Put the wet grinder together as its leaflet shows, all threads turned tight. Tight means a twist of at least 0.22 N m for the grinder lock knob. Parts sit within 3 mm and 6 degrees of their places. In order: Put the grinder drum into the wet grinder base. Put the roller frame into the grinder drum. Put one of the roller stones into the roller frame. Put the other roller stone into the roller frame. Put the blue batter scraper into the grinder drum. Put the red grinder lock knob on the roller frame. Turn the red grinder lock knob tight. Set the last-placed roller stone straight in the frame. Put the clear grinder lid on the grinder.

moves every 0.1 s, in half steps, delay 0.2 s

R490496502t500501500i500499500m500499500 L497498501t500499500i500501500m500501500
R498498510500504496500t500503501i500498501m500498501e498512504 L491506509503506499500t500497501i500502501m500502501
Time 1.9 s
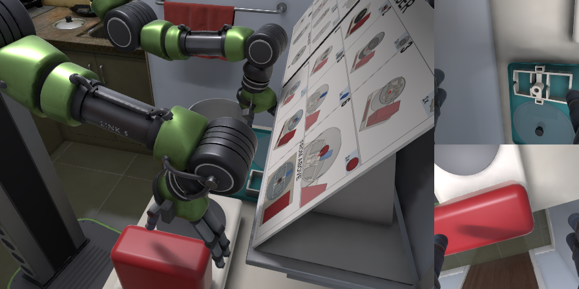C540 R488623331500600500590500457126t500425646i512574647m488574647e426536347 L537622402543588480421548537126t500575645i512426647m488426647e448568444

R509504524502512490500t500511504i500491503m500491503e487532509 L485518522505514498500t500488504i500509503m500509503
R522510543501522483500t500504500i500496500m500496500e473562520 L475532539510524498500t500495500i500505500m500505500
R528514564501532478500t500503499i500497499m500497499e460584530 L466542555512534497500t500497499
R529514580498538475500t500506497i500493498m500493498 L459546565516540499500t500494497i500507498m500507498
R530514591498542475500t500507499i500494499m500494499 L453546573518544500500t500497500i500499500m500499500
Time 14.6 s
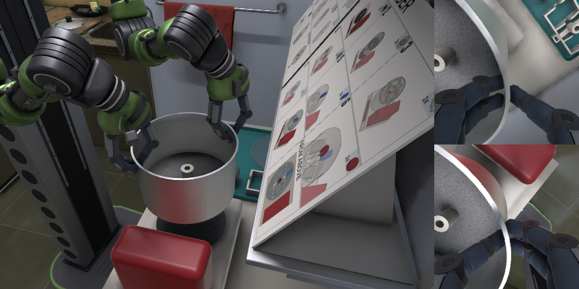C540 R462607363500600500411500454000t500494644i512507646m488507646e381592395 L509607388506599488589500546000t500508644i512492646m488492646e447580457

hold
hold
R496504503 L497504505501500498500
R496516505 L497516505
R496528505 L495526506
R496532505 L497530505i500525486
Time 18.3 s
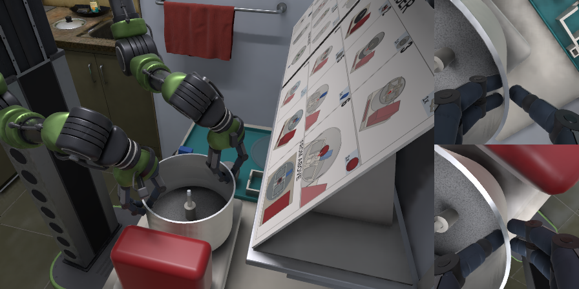C540 R462640364500600500411500454005t500489645i512511646m488511646e374603399 L509640389507599488589500546007t500512645i512488647m488488647e445594461

R496480503t500496500m500504500 L498448504t500504501i500496500m500496500
R499470502t500495500i500506500m500505500 L504434511498496499500t500506501i500495500m500495500
R499462502t500496500m500504500 L511436523496490498500t500504500i500497500m500496500
R499460502 L526452543496484498500t500503500
R499460502i500502500m500502500 L543474560495480497500t500503500i500498500m500497500
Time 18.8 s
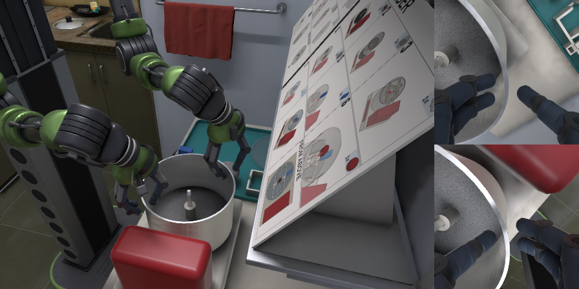C540 R462636364501600500411501454024t500479645i512520646m488520646e374603399 L509632390507599488588500547025t500522646i512479647m488479647e445594461

R498466495500502500500 L557508571492474494500
R495470487t500498500i500502500m500502500 L567538573489470490500t500502500i500498500m500498500
R493472477500504500500 L571566571488468488500
R491474467i500502500m500502500 L572584562488468488500t500502500i500498500m500498500
R490472460499504502500m500502500 L570594557489470486500
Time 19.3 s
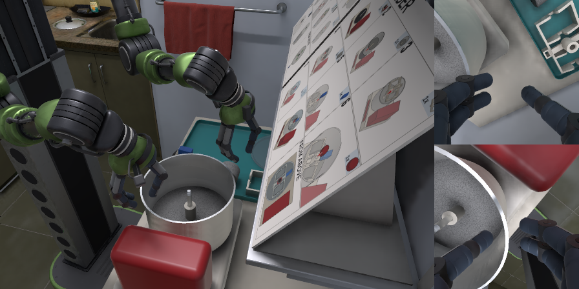C540 R461629362501600500411501455030t500476645i512523646m488523646e377603397 L520631401513598484580500561032t500525646i512476647m488476647e446596467

R491470458499504502500t500498500i500502500m500502500 L570598553489472486500t500502500i500498500m500498500
R491468458499504502500 L571598555490474489500
R491470463500504500500 L570596557489476490500
R491474467498504499500 L570592557493482492500
R492480474 L566586557494486493500
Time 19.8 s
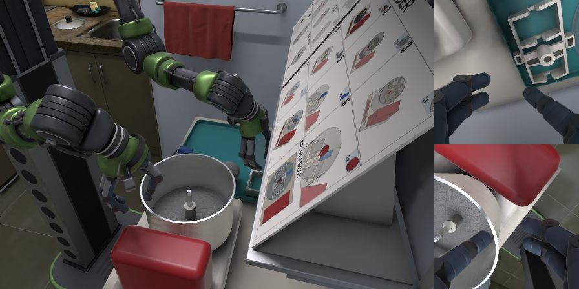C540 R460624354500600500410500457034t500473645i512525646m488525646e382603394 L535651413524595480565499576037t500528646i512474647m488473647e449596472

R494484480 L555570548
R494488484 L540552536
R495492491 L523530522498500499500
hold
hold
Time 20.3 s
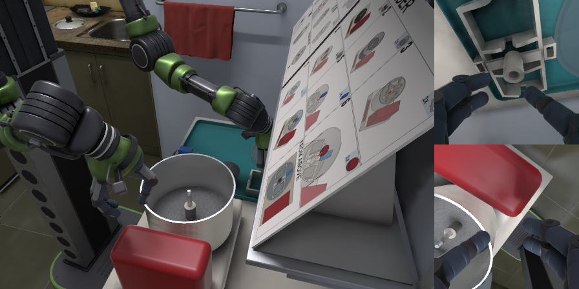C540 R459620349500600500409500459035t500473645i512525646m488525646e385603392 L547666422529593479559499580037t500528646i512474647m488473647e454595472

hold
hold
R499498502
hold
R500500504 L500498500
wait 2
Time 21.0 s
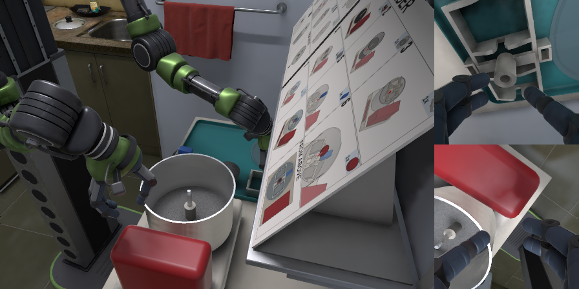C540 R459620349500600500409500459035t500473645i512525646m488525646e385603392 L548667423529593479560500580037t500528646i512474647m488473647e454595472

hold
L498518499
L498536499
R499500502 L498546499
L497542501t500496500i500505500m500504500
L497530501t500488500i500512500m500512500
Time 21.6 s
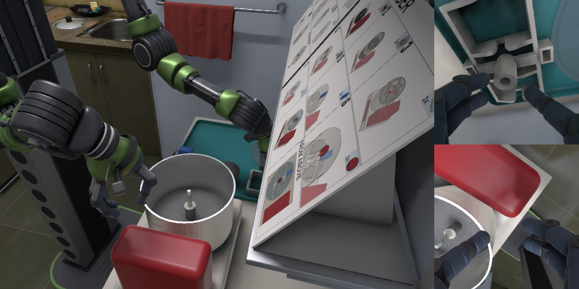C540 R459620349500600500409500459035t500473645i512525646m488525646e385603392 L548671422529593479560500580037t500528646i512474647m488473647e456594471

L497516501t500488500i500512500m500512500
Lt500492497i500507498m500506498
Lt500484492i500514494m500512495
Lt500475487i500520491m500518492
L499496502t500482492i500516494m500513495
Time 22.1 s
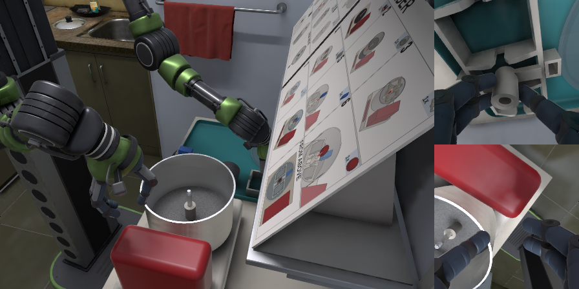C540 R459620349500600500409500459035t500473645i512525646m488525646e384603393 L548676422529593479560500580020t500519645i512481647m488482646e457593470

L496474503500502500500t500481492i500517494m500513495
L490448502500506500500m500514495
L476420500498518499500
L457406498498530499500
L439396494498540499500t500480491i500519492m500515494
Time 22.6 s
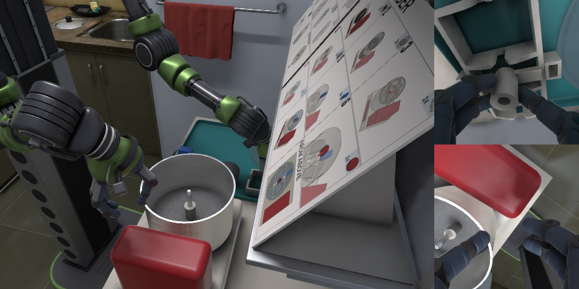C540 R459620349500600500409500459035t500473645i512525646m488525646e385603392 L547671422528593478561500579018t500518644i512482646m488483646e454595472

L432394490498546499500t500477489i500521491m500518493
L432392486498548499500t500475487i500523489m500520491
L434392485501548498500t500474487i500524489m500521491
L437392484501548498500
L442392482501548498500
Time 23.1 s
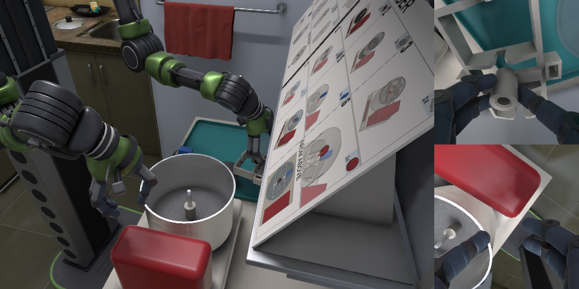C540 R459620349500600500409500459035t500473645i512525646m488525646e385603392 L535651420521593470581500558017t500517644i512482646m488483646e441600482

L446394479498548499500
L450398475498548499500
L452406466497548501500
L451414459499548502500
L449422449499548502500
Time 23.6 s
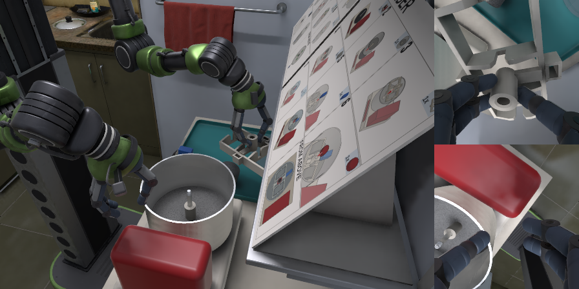C540 R459620349500600500409500459035t500473645i512525646m488525646e385603392 L524630415511593465596499528017t500517644i512482646m488483646e437601484

L445432443499548502500
L440444435499548502500
L434456429499548502500
L429468425499548502500
L426480421500548500500
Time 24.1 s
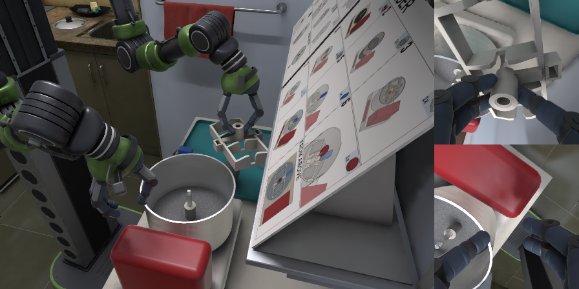C540 R459620349500600500409500459035t500473645i512525646m488525646e385603392 L513616404498593463600500495017t500517644i512482646m488483646e440600479

L421494419500548500500
L419506418500548500500
L418520420500546500500
L422528426499544497500
L433530440499536497500
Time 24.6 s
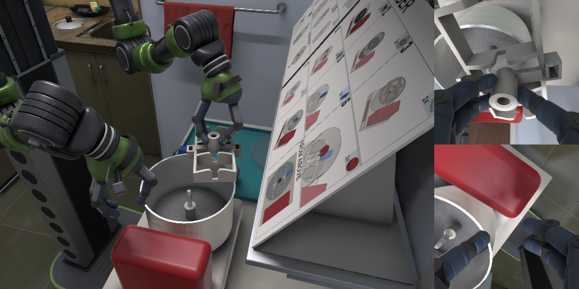C540 R459620349500600500409500459035t500473645i512525646m488525646e385603392 L497614387486593467592501462017t500517644i512482646m488483646e441599473

L449528458499528497500
L469518477
L485508491500508500500
hold
Lt500475488i500525489
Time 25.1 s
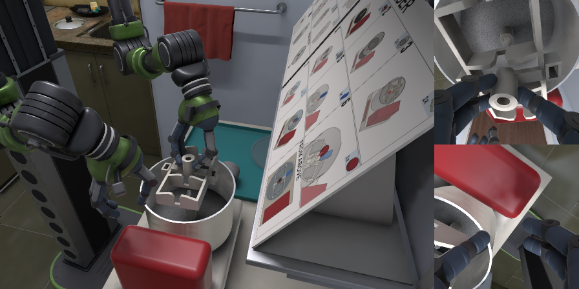C540 R459620349500600500409500459035t500473645i512525646m488525646e385603392 L486619377480593470582499443017t500517644i512482646m488483646e439598471

hold
hold
L497510501505498503500
L498524499512496503500
L498548499512496503500
L500566500
